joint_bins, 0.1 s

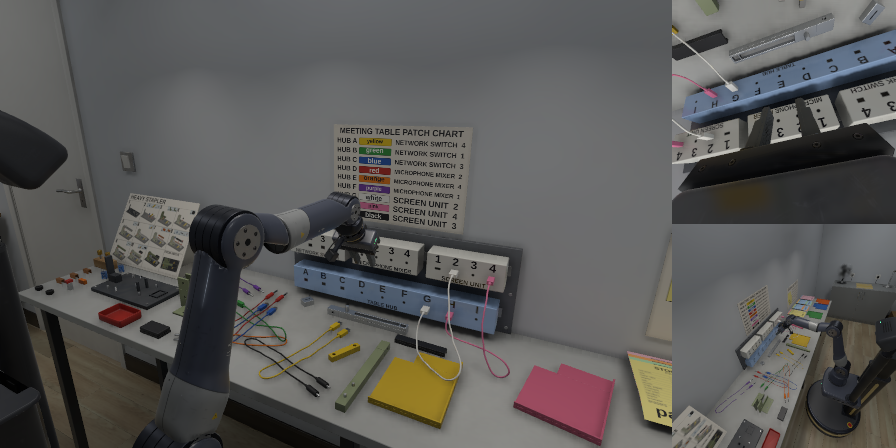R joints 7 27 62 5 54 -9, 666 -62 225, 60 -1 -80, 1 100 0, 35. Torso joints 337. Base. Camera -263 -463 640, 85 45 -29, 46 -89 -1

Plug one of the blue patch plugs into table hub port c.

128 128 128 128 128 128 80 128 128 137 128
